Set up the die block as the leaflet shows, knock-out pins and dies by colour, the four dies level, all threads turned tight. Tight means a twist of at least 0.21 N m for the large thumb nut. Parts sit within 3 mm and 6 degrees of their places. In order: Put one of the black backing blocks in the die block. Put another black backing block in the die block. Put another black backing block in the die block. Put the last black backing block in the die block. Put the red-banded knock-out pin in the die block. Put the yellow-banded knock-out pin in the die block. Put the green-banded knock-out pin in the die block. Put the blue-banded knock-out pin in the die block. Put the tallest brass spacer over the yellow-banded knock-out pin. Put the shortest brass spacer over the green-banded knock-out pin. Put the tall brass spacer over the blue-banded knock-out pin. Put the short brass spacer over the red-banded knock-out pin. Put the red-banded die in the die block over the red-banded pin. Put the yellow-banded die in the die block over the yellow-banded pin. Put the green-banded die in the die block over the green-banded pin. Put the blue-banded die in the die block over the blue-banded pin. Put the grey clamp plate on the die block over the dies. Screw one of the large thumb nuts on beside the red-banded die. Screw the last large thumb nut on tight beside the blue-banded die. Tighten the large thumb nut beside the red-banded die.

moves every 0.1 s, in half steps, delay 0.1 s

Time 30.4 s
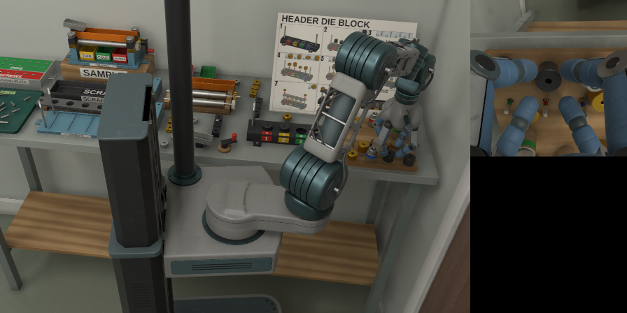C540 R616726526500600500438500579035t500474658i527500657m500527658r473500657e571630479

Rt500505500i495500500m500495500r505500500
Rt500505500i495500500m500495500r505500500
R500500500t500501500i495500500m500499500r505500500
Rt500503498i496500498m500495497r504500498
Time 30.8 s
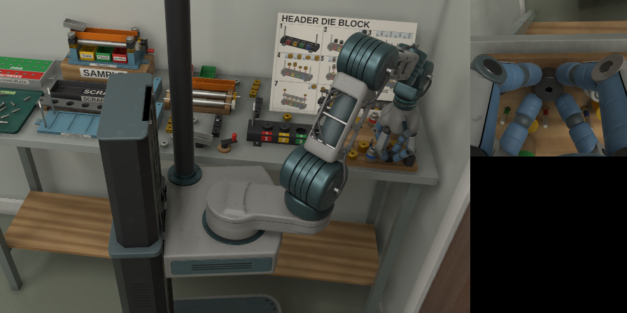C540 R616728526500600500438500579028t500477658i523500658m500524658r477500658e572631479

Rt500507496i491500495m500489494r509500495
Rt500511495i486500492m500484492r515500492
R500494500i485500492m500484492
R500468500i486500493m500484493
R500438500
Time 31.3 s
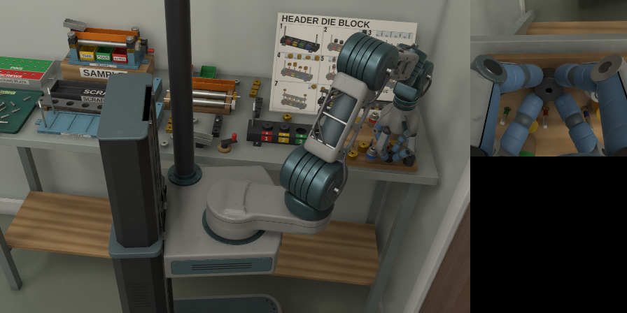C540 R616727526500600500438500579025t500479657i522500657m500523657r478500657e571630479

R498412500r515500493
R494400500
R464412501500500500500
R430436503
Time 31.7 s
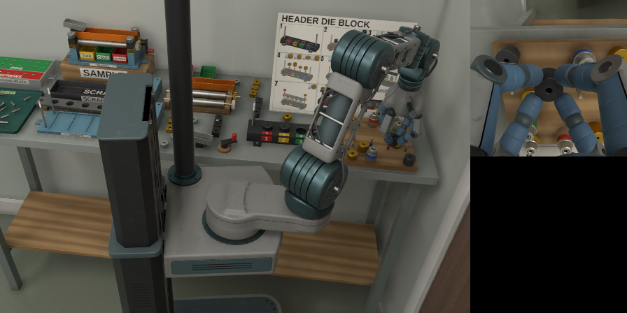C540 R615709526500600500439500579025t500479657i522500657m500523657r478500657e565626474

R405468507
R395496508
R393512516
R394518526500498502500
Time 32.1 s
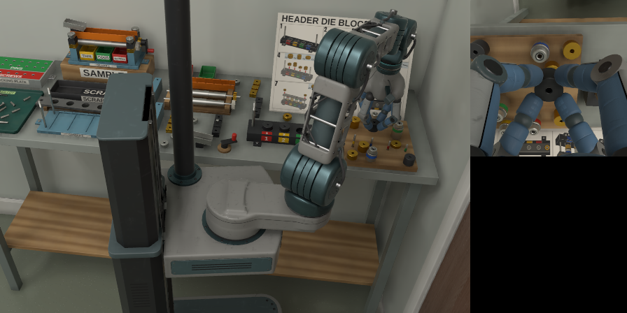C540 R594703528501600500438500579025t500479657i522500657m500523657r478500657e555623468

R399520541
R406518553
R413518566
R421522572
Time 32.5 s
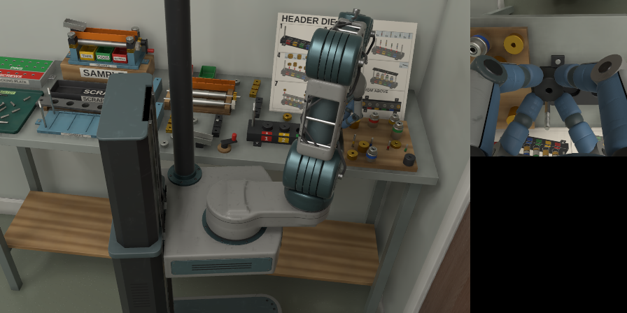C540 R573707537501600500438500578025t500479657i522500657m500523657r478500657e552623472

R431534571500498500500
R439546564
R459550543
R480546521e504512530
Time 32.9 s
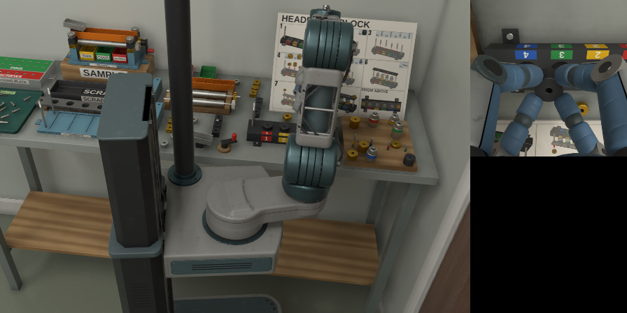C540 R558716551501600500437501578025t500479657i522500657m500523657r478500657e550624486

R496528506
hold
hold
hold
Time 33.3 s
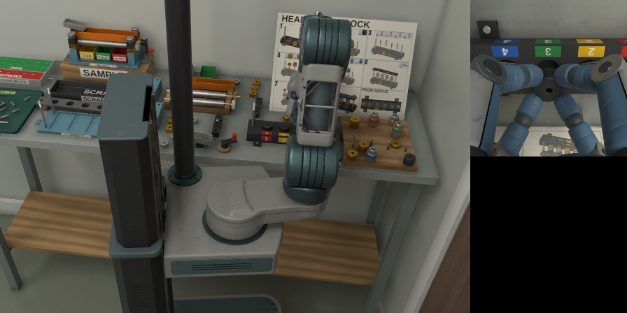C540 R557721553501600500437501578025t500479657i522500657m500523657r478500657e551625488

hold
hold
R500514498
R502528496
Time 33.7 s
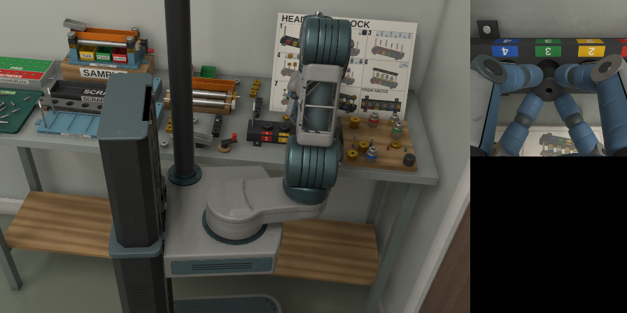C540 R557721553501600500437500578025t500479657i522500657m500523657r478500657e551625488

R502532496
R500526498
R500514498
R500504500
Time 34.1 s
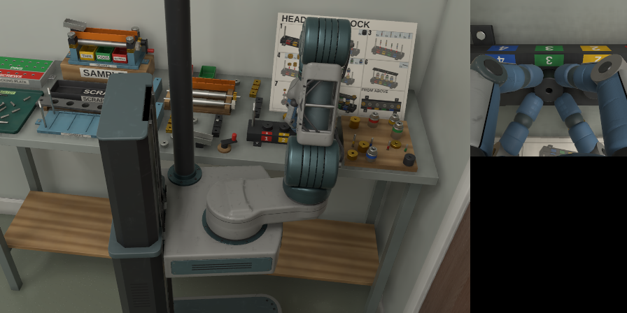C540 R557727552501600500437500578025t500479657i522500657m500523657r478500657e551626490

hold
hold
Rt500507497i490500496m500488495r512500495
R500500500500502500500t500502499i497500498m500496498r504500498
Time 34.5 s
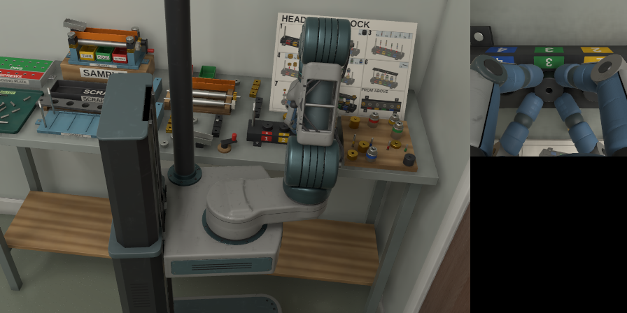C540 R557728552501600500437500578025t500479657i522500657m500523657r478500657e551626490

Rt500499500i501500500m500501500r499500500
Rt500497500i503500500m500503500r497500500
Rt500495500i505500500m500505500r495500500
Rt500494500i506500500m500506500r494500500
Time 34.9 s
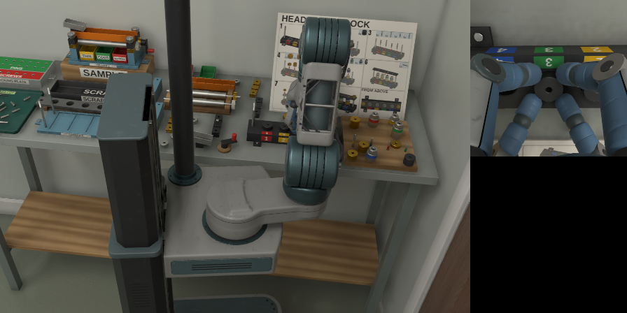C540 R557728552501600500438500578031t500476657i525500657m500525657r475500657e551626490

Ri504500500m500506500r496500500
R500494500m500503500
R500472498m500501500
R502446496500498500500m500499500
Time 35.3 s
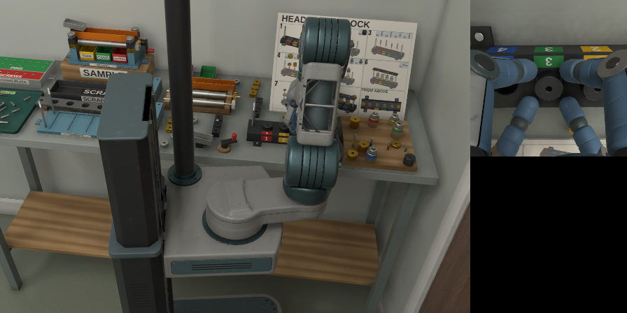C540 R557725552501600500438500578040t500471657i529500657m500530657r471500657e551626489

R511430481
R525430464
R540450441
R552476424
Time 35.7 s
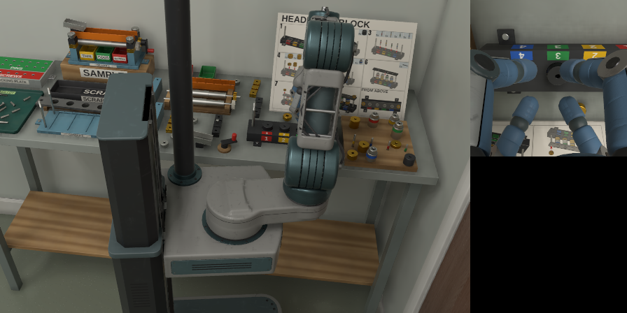C540 R562712545501600500437500578039t500471657i529500657m500529657r471500657e551623477

R556496416
R560504416
R568508425
R577510433
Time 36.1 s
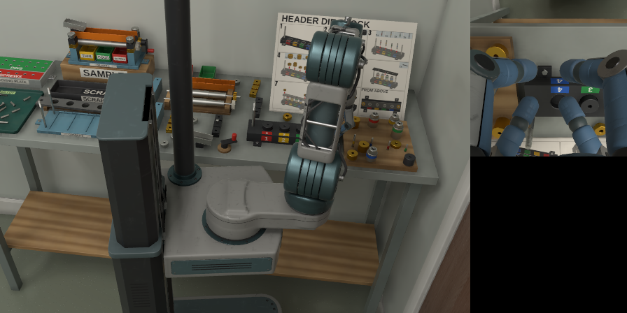C540 R576712527500600501437500578039t500471657i529500657m500529657r471500657e552622464

R586512448
R593512463500502500500
R598512479
R601512489
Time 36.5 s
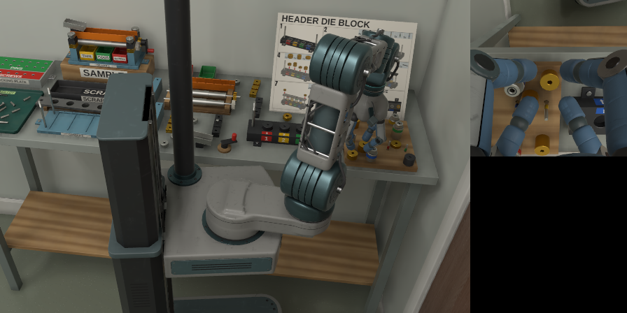C540 R596714519500600501438499578039t500471657i529500657m500529657r471500657e557623464

R602510499
R602510507
R597510515
R591508519
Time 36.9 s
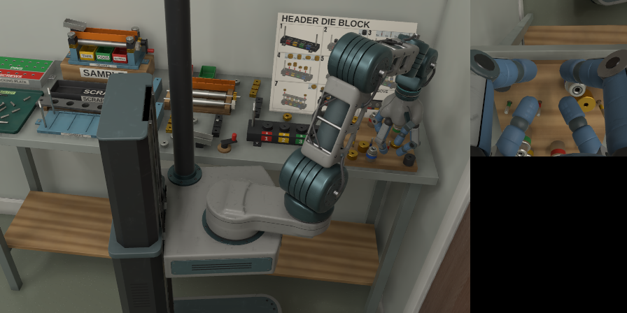C540 R618717520499600500438499578039t500471657i529500657m500529657r471500657e569628473

R575506516
R553506512
R525502508
hold
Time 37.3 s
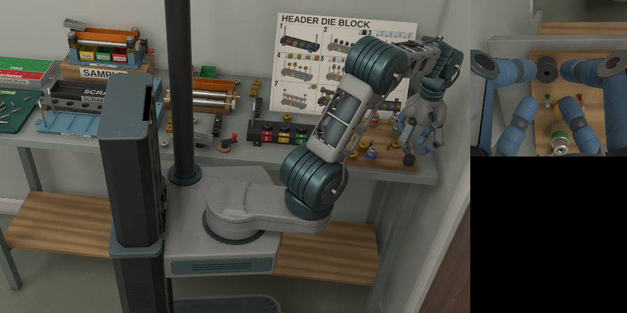C540 R630718522500600500438500578039t500471657i529500657m500529657r471500657e576632478

R500498502
hold
R500504502
R498514502
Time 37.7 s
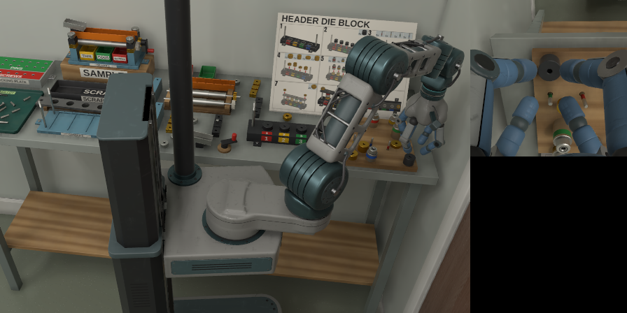C540 R630718523500600500438500578039t500471657i529500657m500529657r471500657e576632478

R498526502
R500536500
R498540500t500505500i496500500m500495500r505500500
R498534500
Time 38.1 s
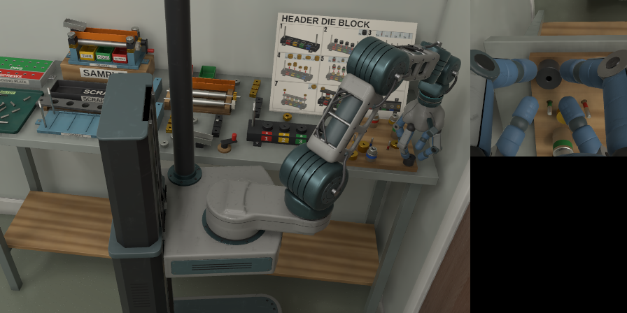C540 R630725523500600500438500578038t500472657i528500657m500528657r472500657e578634480

R500524500t500505500r505500500
R500512500t500505500i496500500m500495500r505500500
R500504500t500505500i496500500m500495500r505500500
Rt500502500i496500500r505500500
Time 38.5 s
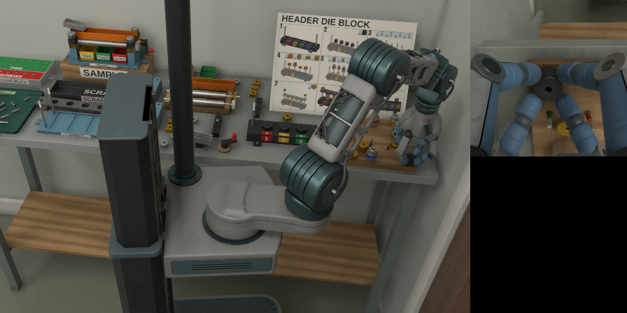C540 R630728523500600500438500578026t500478658i523500657m500523658r477500658e579634480

Ri500500501m500499500r501500500
Rt500505498i495500498m500493497r506500497
Rt500509496i489500495m500488494r512500494
R500496500t500511495i484500492m500484492r516500492
R500472500
R500444500i486500493
R500418500
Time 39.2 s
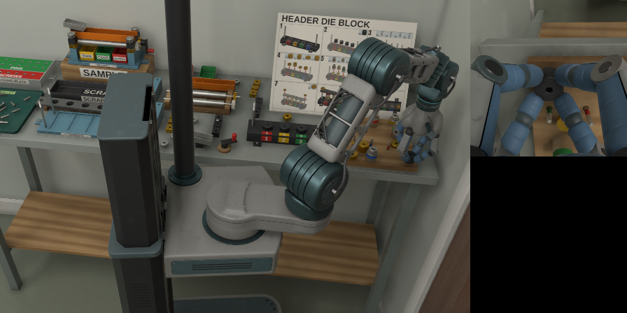C540 R630723523500600501438500578024t500479657i522500657m500522657r479500657e577633479

R496404502
R477408512
R452422525498500502500
R429442535
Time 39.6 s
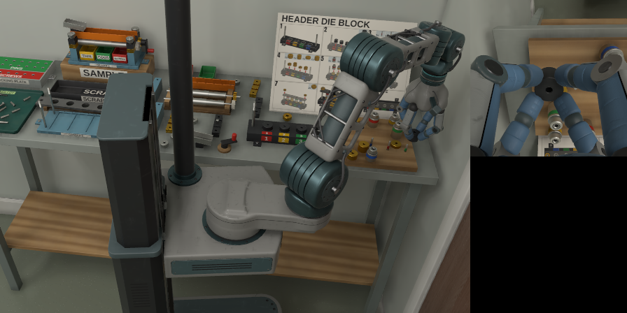C540 R624704525500600500438500578024t500479657i522500657m500522657r479500657e571629478

R417460540
R411470544
R408476545
R408482545
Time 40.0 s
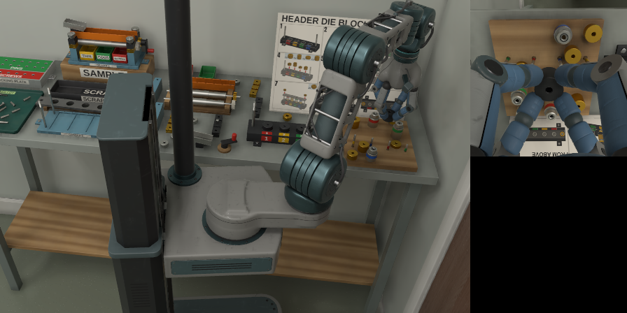C540 R605696534500600500438500578024t500479657i522500657m500522657r479500657e562625477

R409486543
R409488543
R408492545e481498507
R408502545500498500500
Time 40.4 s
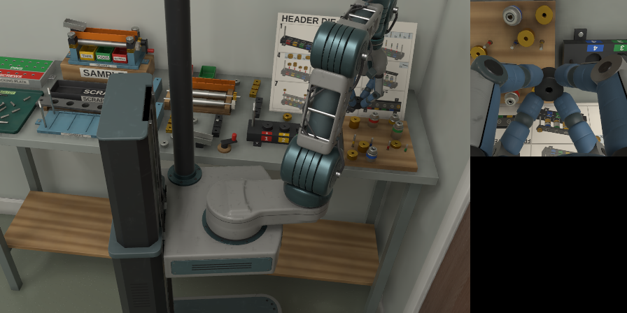C540 R585694544500600500438501578024t500479657i522500657m500522657r479500657e555624479

R415514542
R433544533
R456572521
R481588509
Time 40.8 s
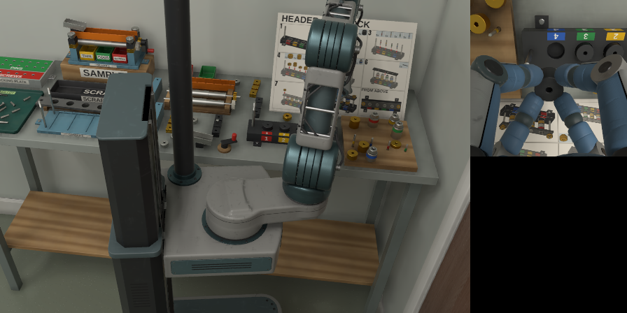C540 R570703551501600499437501578024t500479657i522500657m500522657r479500657e553624483

R494590504
R500576500
R502554498
R502528496
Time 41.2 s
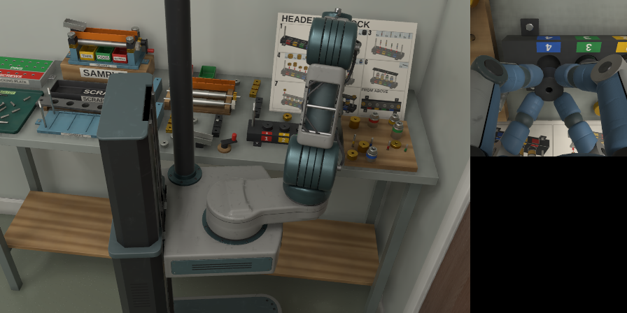C540 R570720551500600499437501578024t500479657i522500657m500522657r479500657e554626487

hold
hold
R500498500
R500502500
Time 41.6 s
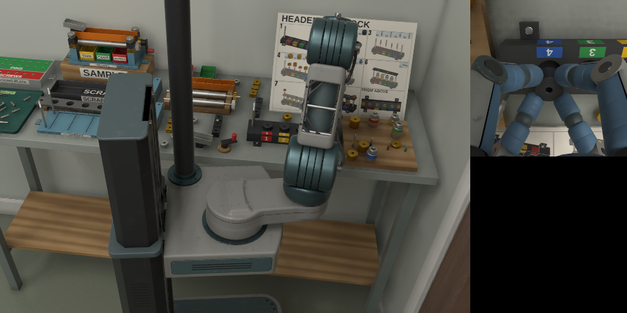C540 R570721551500600500437500578024t500479657i522500657m500522657r479500657e554626487

R500514500
R500526500
R500530502
R500526500
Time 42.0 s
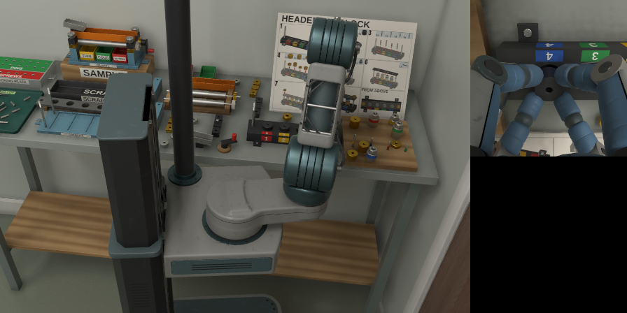C540 R570725551500600500437500578024t500479657i522500657m500522657r479500657e555627490

R500516498
hold
hold
hold
Rt500505498i493500497m500492497r507500497
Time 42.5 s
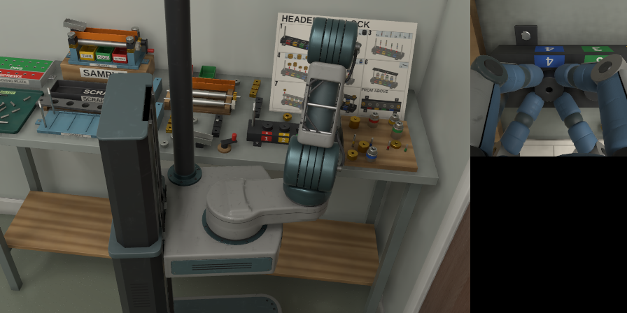C540 R570728551500600500437500578024t500479657i522500657m500522657r479500657e555627490

R500500500500502500500t500499500i499500500m500499500r499500500
Rt500498500i502500500m500502500r498500500
Rt500496500i504500500m500504500r496500500
Rt500494500i507500500m500507500r494500500
Rt500494500m500507500r494500500
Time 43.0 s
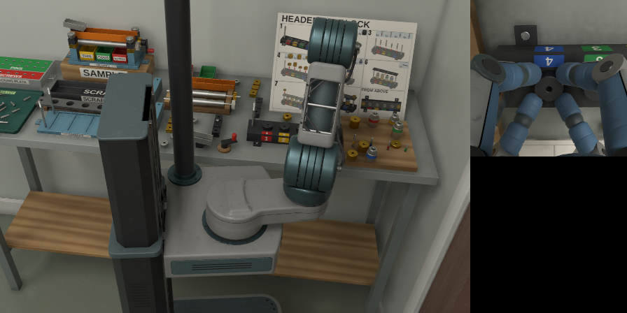C540 R570728551500600500438500578030t500476657i525500657m500524657r476500657e555627490

Rt500496500i503500500m500505500r496500500
R500494500t500499500m500502500
R500470500
R500442500500498500500m500499500
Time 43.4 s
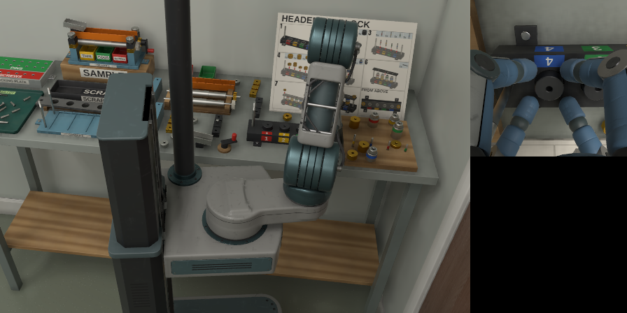C540 R570726551500600500438500578040t500471658i529500657m500530658r471500658e555626489

R500418500
R502404500t500506500i494500500m500494500r506500500
R510402497t500502499i498500499m500498499r502500499
R527414492t500505498i493500497m500493497r507500497
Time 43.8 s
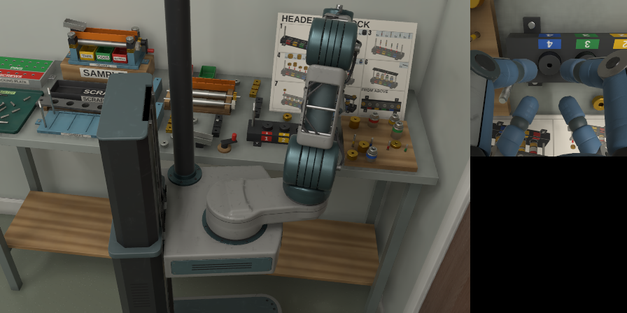C540 R570708551500600500437500578035t500474658i527500657m500527658r473500658e553624483

R557454482t500505500i496500500m500495500r505500500
R586498474t500503501i497500501m500497501r503500501
R599526469t500502501m500499502
R599538469500502500500t500504501i497500501m500496501r503500501
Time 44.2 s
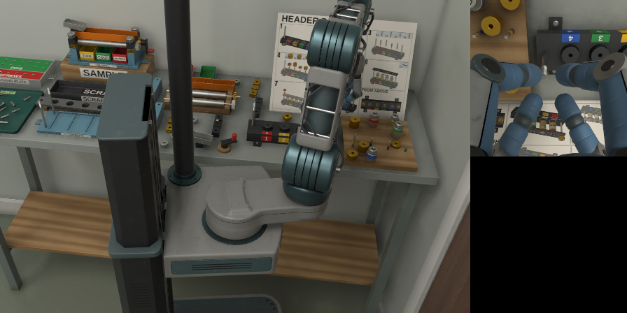C540 R584701547500600500437500578026t500478657i523500657m500523657r478500657e557625482

R594544471t500504500i496500500m500495500r504500500
R592546473t500502499i497500499m500496499r504500499
R590546473t500506497i490500496m500490496r510500496
R584542472t500501500i498500500m500499500r501500500
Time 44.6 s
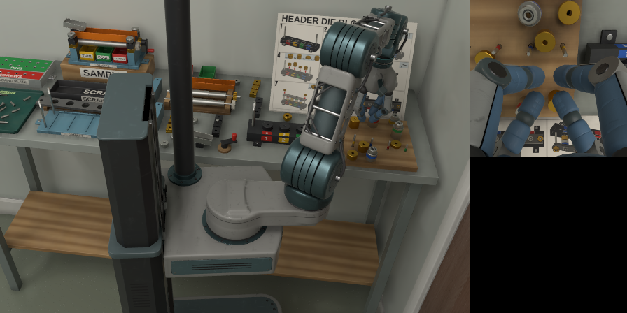C540 R605710541499600500438500578018t500481657i519500657m500519657r481500657e566628484

R568534479t500500501
R549526486
R527514492
R508504497500502500500
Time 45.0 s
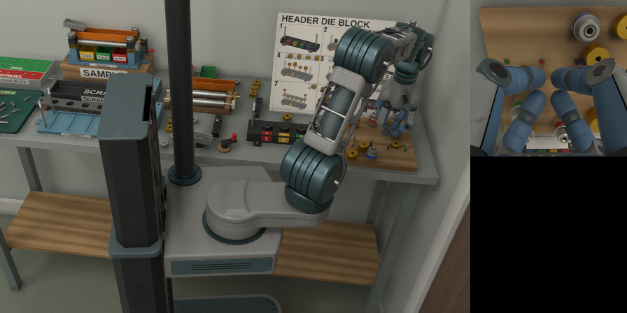C540 R618717537500600500438500578016t500482657i517500657m500517657r482500657e572631486

hold
hold
hold
hold
R498512500
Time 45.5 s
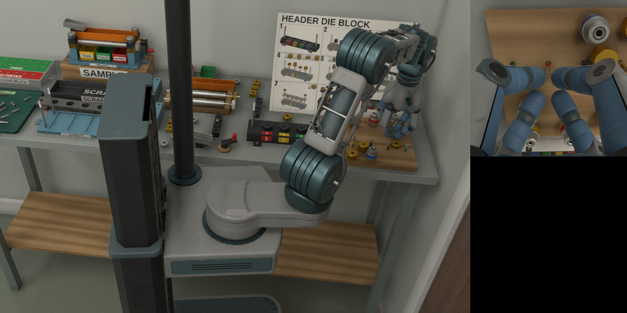C540 R618717537499600500438500579016t500482658i517500657m500517657r482500657e572631486

R498526500500500498500
R500534500
R500536500t500505500i496500500m500495500r505500500
R500532500
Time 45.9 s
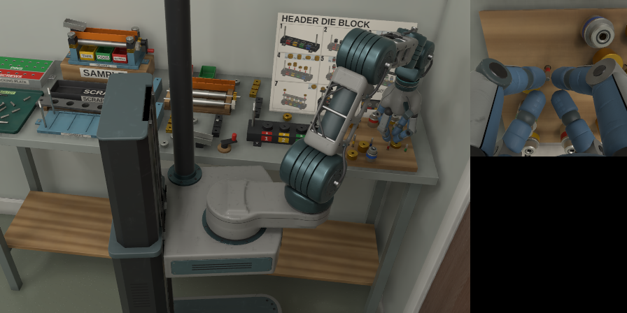C540 R618723537500600500438500579016t500482658i517500657m500517657r482500657e573633487

R500524500t500505500i496500500m500495500
R500512498t500505500i496500500m500495500r505500500
Rt500505500i496500500m500495500r505500500
Rt500506500i495500500m500495500r505500500
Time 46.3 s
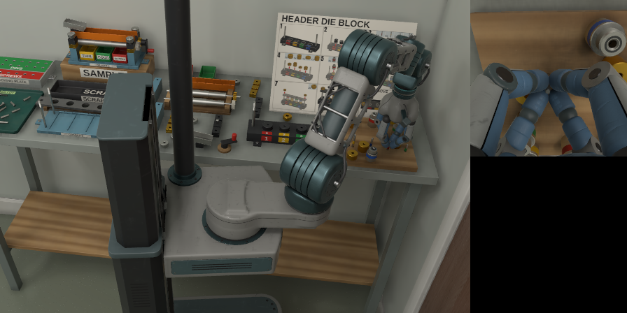C540 R618727537500600500438500579005t500488658i513500657m500512658r487500658e574633488

Rt500501500i495500500m500499500
Rt500500499i494500499m500499499r500500499
Rt500505497i496500498m500493497r505500497
R500496500t500510496i491500495m500487494r511500494
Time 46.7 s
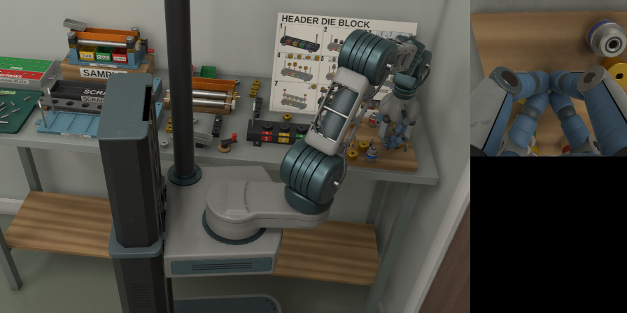C540 R618727537500600500438500579004t500489658i510500659m500512659r488500658e574633488

R500472500t500511495i490500493m500486493r514500493
R500444500
R500420500i490500494
R494408500i489500494m500485492r513500493
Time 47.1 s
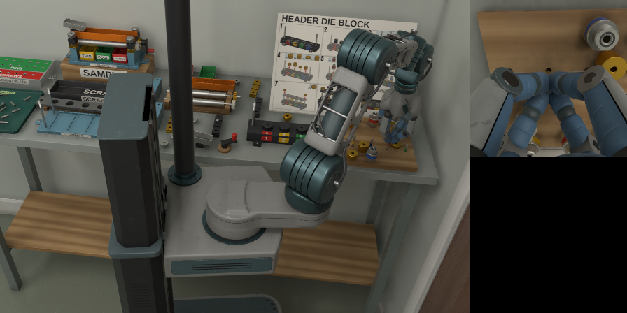C540 R618719537500600500438500579001t500491658i510500657m500511659r490500658e572631486

R470420498t500510495i487500493m500484491r514500492
R440444496t500511494i486500492m500482490r516500491
R416474494t500512494i485500492
R402496495
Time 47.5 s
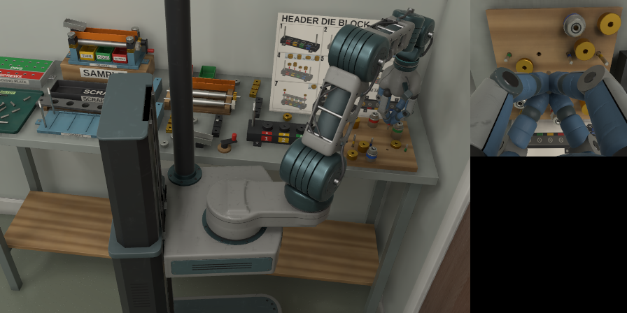C540 R609704536501600500438500579000t500491658i510500657m500511659r490500658e563626480

R398508495500498502500i486500492
R398512497
R398514503
R397516512
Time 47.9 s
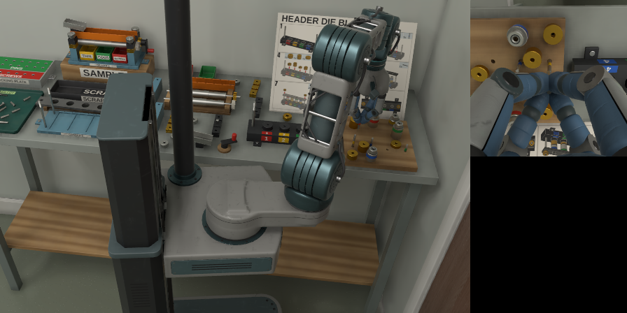C540 R588706535501600500438500578000t500491658i510500657m500511659r490500658e554623472

R398516521
R402514525
R404514529
R405514535
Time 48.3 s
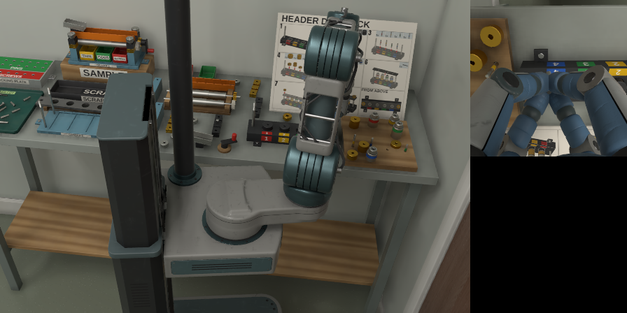C540 R566709539501600500438500578000t500491658i510500657m500511659r490500658e550622473

R405514541500498500500m499482489
R407514543
R412514546
R419512544
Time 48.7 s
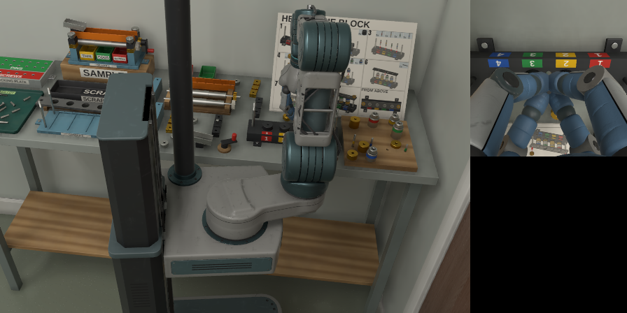C540 R545712548501600500437501578000t500491658i510500657m500511658r490500658e547622482

R435510535
R454506525
R477504512
R492500505m499482489
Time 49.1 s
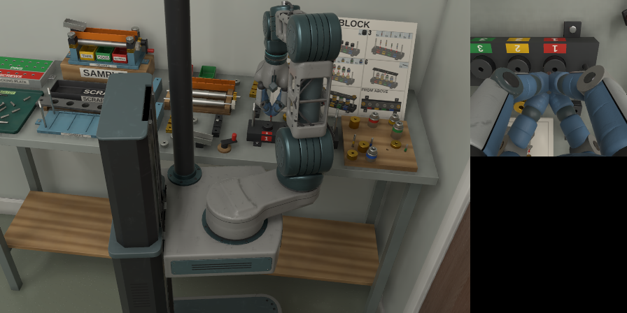C540 R532714555501600500437501578000t500491658i510500657m500511658r490500658e544623489

Ri486501492m499482489r516501491
Ri486501492m499482489r516501491
Ri486501492m499482490r516501491
R502504500i486501492m499482490r516501491
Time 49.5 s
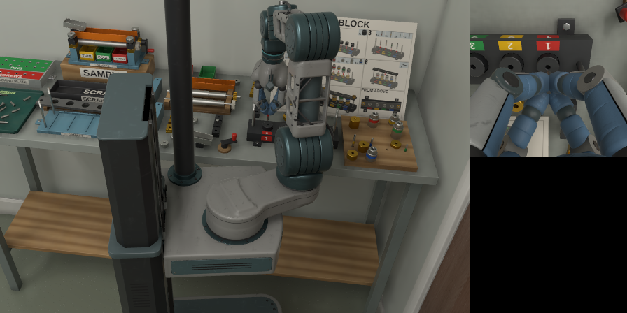C540 R532714555501600500437500578000t500491658i510500657m500511658r490500658e544623489

R502510500i486501492m499482489r516501491
R502512500i486501492m498482489r516501491
R500512500i486501492m498482489r516501491
R500512500i486501492m498482489r516501491
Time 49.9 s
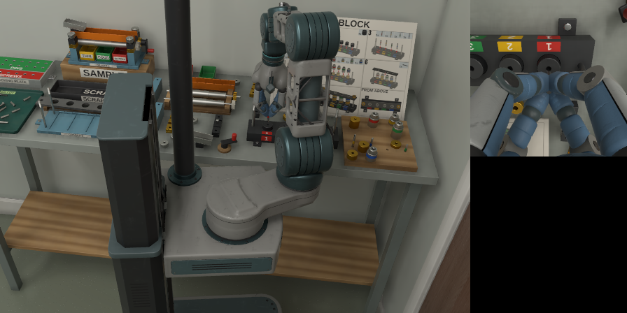C540 R532717555501600500437500578000t500491658i510500657m500511658r490500658e544623490

R500512500i486501492m498482490r516501491
R500510500i486501492m498482490r516501491e506508498
R500510498i486501492m498482490r516501491e504506500
R500510496i486501492m498482489r516501491
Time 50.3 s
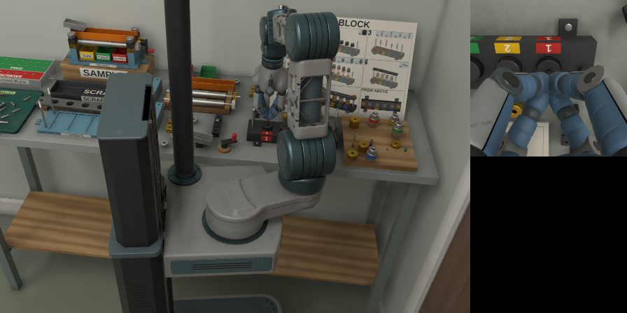C540 R532719555501600500437500578000t500491658i510500657m500511658r490500658e544624491

R498512502i486501492m498482489r516501491
R500512502t499512493i486501492m498482489r516501491
R500510500t499512493i486501492m498482489r516501491
Rt499512493i486501492m498482490r516501491
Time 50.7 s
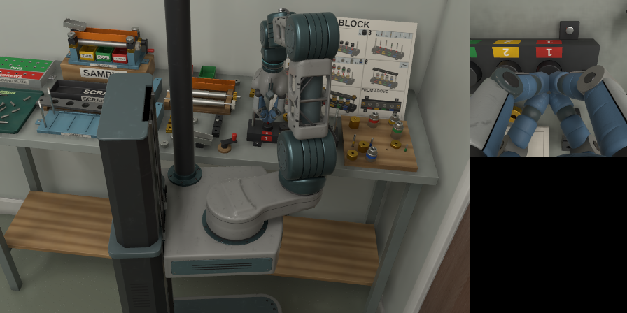C540 R532721555501600500437501578000t500492658i510500657m500511658r490500658e544624492

Ri486501492m498482490r516501491
Ri486501492m498482490r516501491
Rt499511494i486501492m498481490r516501491
R500500500t500508496i490501495m498487493r511501494
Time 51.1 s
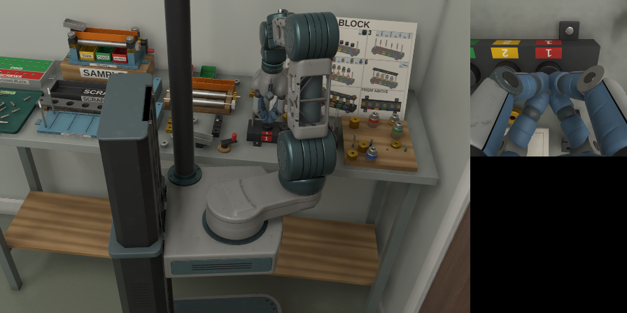C540 R532722555501600500437500578000t500492658i510500657m500511658r490500658e544624492

Rt500502499i497500499m500496498r503500499
R500500500500502500500t500499500i501500500m500501500r499500500
Rt500497500i503500500m500504500r497500500
Rt500494499i505500499m500505499r495500499
